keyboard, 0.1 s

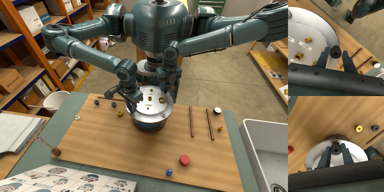R -62 488 376, 0 100 0, -73 0 69, 29. L 111 484 498, 0 100 0, 97 0 26, 37. Base. Camera 676, -1 74 68, 100 1 0

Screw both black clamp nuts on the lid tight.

R> e5 x4 L> q5
